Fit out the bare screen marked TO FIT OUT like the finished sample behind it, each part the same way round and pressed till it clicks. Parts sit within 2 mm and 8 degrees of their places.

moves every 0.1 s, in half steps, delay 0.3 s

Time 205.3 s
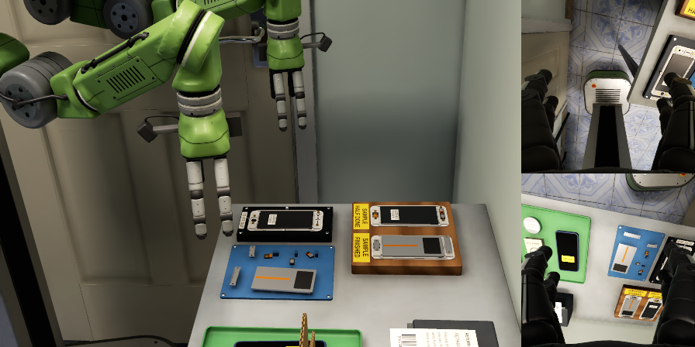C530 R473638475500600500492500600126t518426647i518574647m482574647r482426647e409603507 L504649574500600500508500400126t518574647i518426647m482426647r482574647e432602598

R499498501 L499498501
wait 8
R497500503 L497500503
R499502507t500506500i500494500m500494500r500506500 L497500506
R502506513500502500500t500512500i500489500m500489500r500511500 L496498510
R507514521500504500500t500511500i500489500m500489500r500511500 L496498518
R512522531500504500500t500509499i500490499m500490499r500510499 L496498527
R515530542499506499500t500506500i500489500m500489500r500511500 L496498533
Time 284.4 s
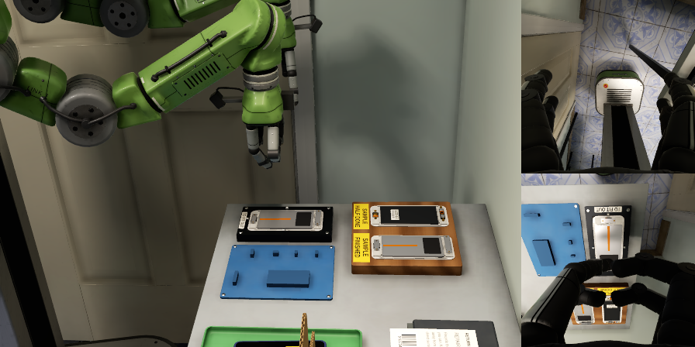C530 R493655531500600500511500599000t500499647i518512609m482511609r482488609e421618518 L502649600500600500508500400126t518574647i518426647m482426647r482574647e427604608

Rt508460492i500538507m500538507r500462507
Rt506480494i500520499m500521499r500480499
Rm500508498r500492498
Rt502498499i500504499
hold
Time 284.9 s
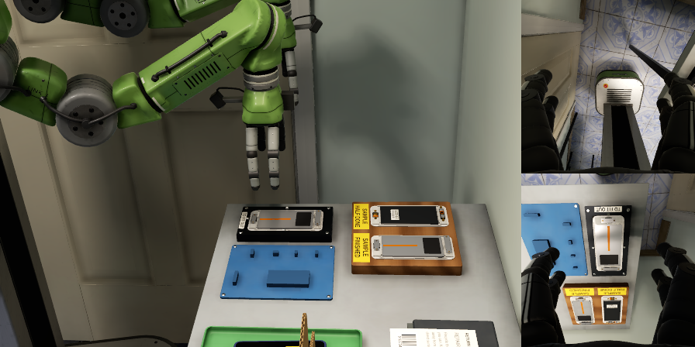C530 R493655531500600500511500599122t516430648i518568648m482568648r482432648e421618518 L502649600500600500508500400126t518574647i518426647m482426647r482574647e427604608

hold
hold
hold
hold
hold
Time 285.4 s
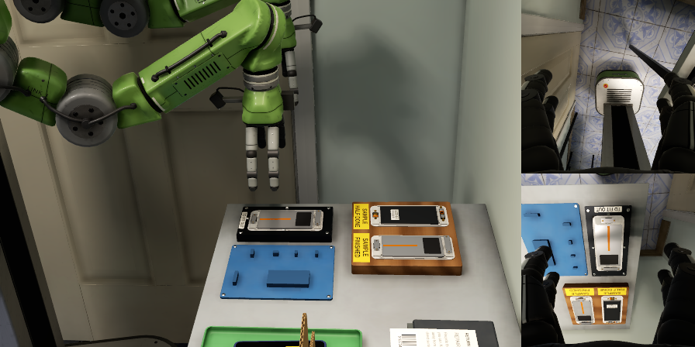C530 R493655531500600500511500599126t518426647i518574647m482574646r482426646e421618518 L502649600500600500508500400126t518574647i518426647m482426647r482574647e427604608

hold
hold
hold
hold
hold
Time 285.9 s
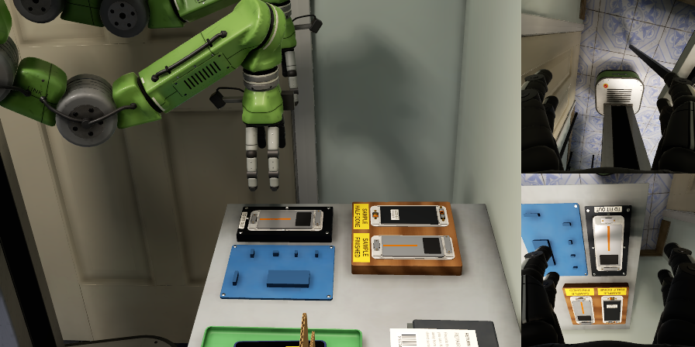C530 R493655531500600500511500599126t518426647i518574646m482574646r482426646e421618518 L502649600500600500508500400126t518574647i518426647m482426647r482574647e427604608

done
